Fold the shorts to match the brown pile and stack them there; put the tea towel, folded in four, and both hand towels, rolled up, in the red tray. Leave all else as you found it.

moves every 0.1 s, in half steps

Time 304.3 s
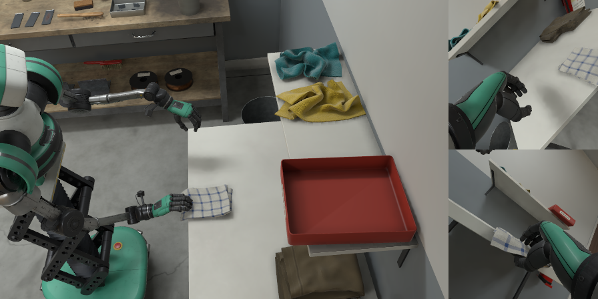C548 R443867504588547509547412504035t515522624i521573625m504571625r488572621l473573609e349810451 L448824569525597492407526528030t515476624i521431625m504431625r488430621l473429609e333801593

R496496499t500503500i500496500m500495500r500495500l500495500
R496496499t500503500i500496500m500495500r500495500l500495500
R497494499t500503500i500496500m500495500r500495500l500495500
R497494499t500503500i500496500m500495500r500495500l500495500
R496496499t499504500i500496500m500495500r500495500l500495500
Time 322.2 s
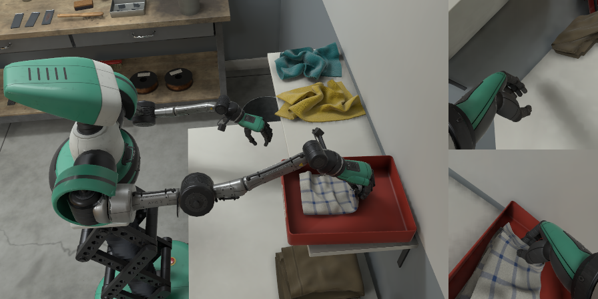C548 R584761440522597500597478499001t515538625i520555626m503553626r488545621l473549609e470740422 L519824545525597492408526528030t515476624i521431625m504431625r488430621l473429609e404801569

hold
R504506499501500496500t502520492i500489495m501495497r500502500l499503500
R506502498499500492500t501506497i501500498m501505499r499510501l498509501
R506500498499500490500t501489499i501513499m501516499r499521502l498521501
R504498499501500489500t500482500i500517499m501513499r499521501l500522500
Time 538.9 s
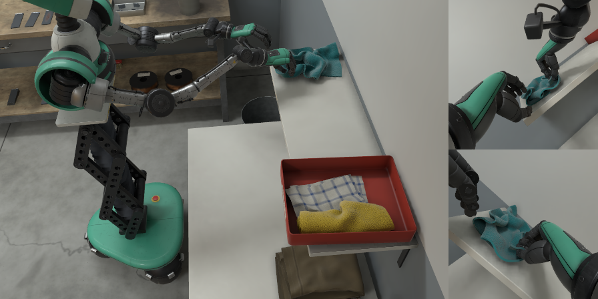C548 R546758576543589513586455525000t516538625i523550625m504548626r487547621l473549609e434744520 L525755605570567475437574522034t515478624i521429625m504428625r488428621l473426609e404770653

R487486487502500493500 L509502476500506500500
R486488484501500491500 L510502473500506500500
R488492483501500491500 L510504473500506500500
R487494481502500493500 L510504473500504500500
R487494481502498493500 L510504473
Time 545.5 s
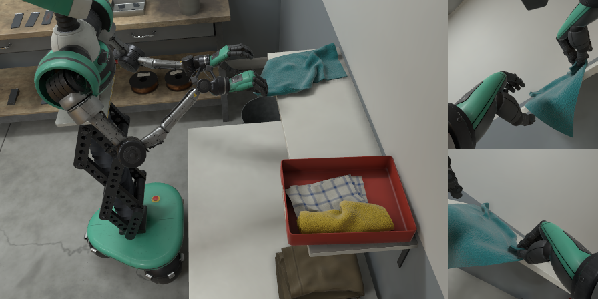C548 R522758549571570509569428509000t515537625i521549625m504548626r487547621l473549609e408773493 L507762590591541493459591503070t515496624i521411625m504411625r488410622l473408608e385784641

Re506506494 Le505512503
Re509514497 L500498500e510518505
R500496500e512520498 L500496500499500498500e513522508
Re516524497 Le516528509
Re518526496 Le520530510
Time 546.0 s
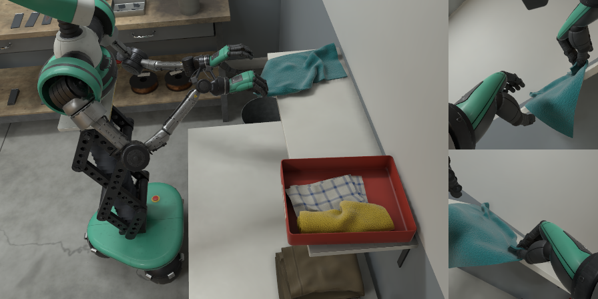C548 R522758549571570509569428509000t515538625i521549625m504548626r487547621l473549609e410777492 L507762590591541493460591503070t515496624i521411625m504411625r488410622l473408608e388789642

Re518526498 Le522530509
Re519526500 L500494500e522530509
Re519526500 Le522530509
Re519526500 L500498500e522528507
Re517522501 Le519526506
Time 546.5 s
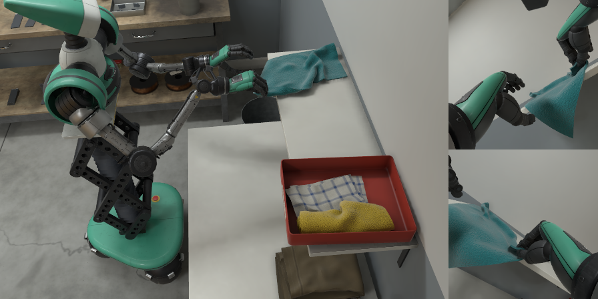C548 R522758549571570509569428509000t515538625i521549625m504548626r487547621l473549609e415784492 L507762590591541493459591503070t515496624i521411625m504411625r488410622l473408608e393797645

R500498500e515518499 Le516522505
Re511514501 L498498501e512516504
Le508512504
L500500500
hold
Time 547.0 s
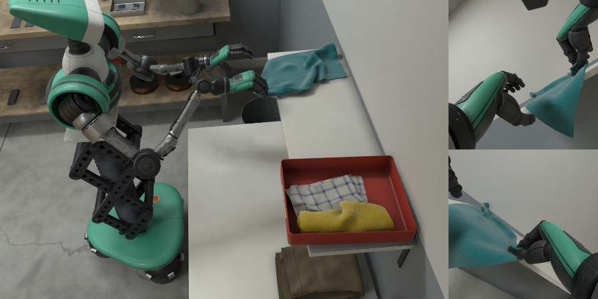C548 R522758549571570509569428509000t515538625i521549625m504548626r487547621l473549609e418788492 L507762590591541493460591503070t515496624i521411625m504411625r488410622l473408608e397802646

hold
hold
hold
hold
R501502502
R499502504 L499500503 B500499500
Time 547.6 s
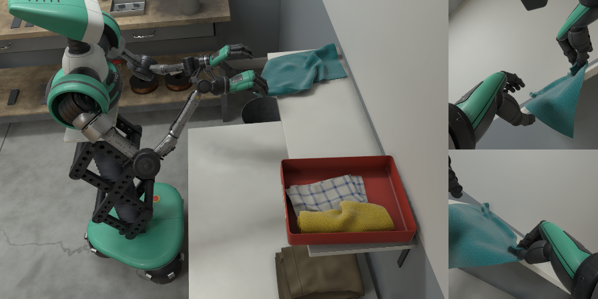C548 R522758549571570509569428509000t515538625i521549625m504548626r487547621l473549609e418788493 L507762590591541493460591503070t515496624i521411625m504411625r488410622l473408608e396801646

R498500507 L498500507 B500497500
R498500507 L499500509 B500495500
R499500509 L499500511 B500494500
R500500513 L500500513 B500493500
R499500517 L499500517 B500492500
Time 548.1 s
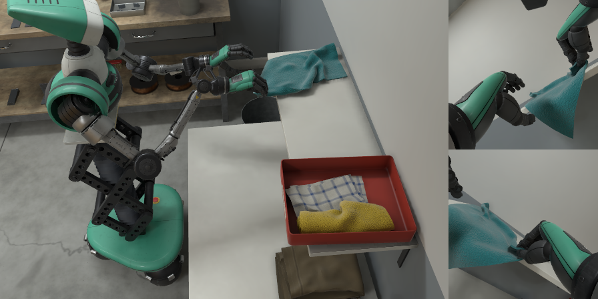C548 R522758549571570509569428509000t515538625i521549625m504548626r487547621l473549609e419788492 L507762590591541493460591503070t515496624i521411625m504411625r488410622l473408608e396801645

R498500520 L498500520 B500490500
R499500522 L499500522 B500489500
R499500522 L499500522 B500488500
R499500523 L498500524 B500487500
R499500528 L499500528 B500486501
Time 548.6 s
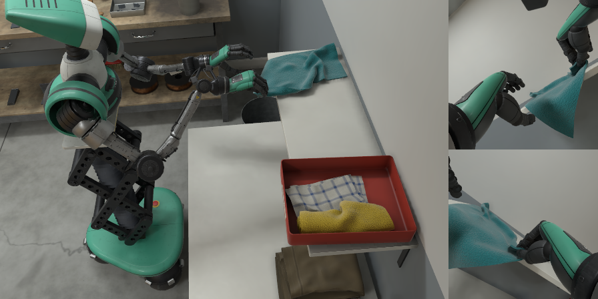C548 R522757549571570509569428509000t515538625i521549625m504548626r487547621l473549609e421788490 L507762590591541493460591503070t515496624i521411625m504411625r488410622l473408608e394801643

R497500528 L500500530 B500485501
R498500530 L498500532 B500484500
R498500530 L498500530 B500484500
R498500530 L498500530e491490529 B500484500
R498500532 L498500532 B500484500
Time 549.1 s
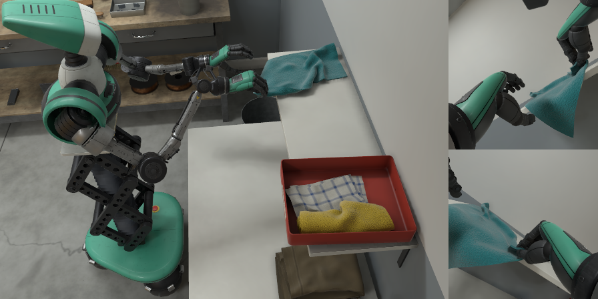C548 R522758549571570510569428509000t515538625i521549625m504548626r487547621l473549609e423788488 L507762590591541493459591503070t515496624i521411625m504411625r488410622l473408608e391799641

R499500534 L499500534 B500483500
R499500534 L499500534 B500483501
R496498533 L498498532 B500483501
R498500530 L498500530 B500483500
R498500530499500498500 L498500532 B500484500
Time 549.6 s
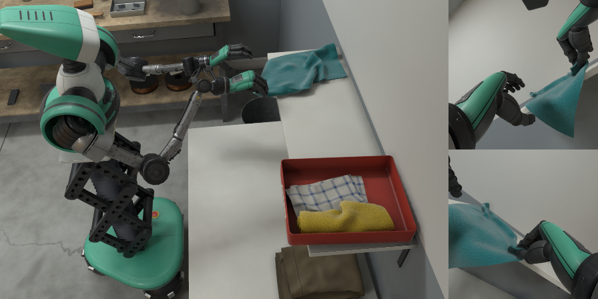C548 R522758549571570509569428509000t515538625i521549625m504548626r487547621l473549609e425787486 L507762590591541493459591503070t515496624i521411625m504411625r488410622l473408608e388797638

R498498530e508494516 L498500530 B500485500
R498498532 L498498532 B500485500
R498500530 L500500530 B500485500
R498500526 L498500526 B500486501
R499500522 L498500524 B500487501
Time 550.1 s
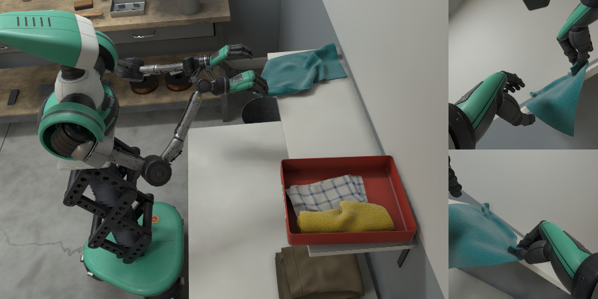C548 R522758549571569509569428509000t515538625i521549625m504548626r487547621l473549609e427786483 L507762590591541493459591503070t515496624i521411625m504411625r488410622l473408608e385795635

R497498522 L497498522 B500488500
R497500522 L499500522 B500490500
R498500520 L500500519 B500491500
R499500517 L499500517 B500492500
R500500513 L498500513 B500493500
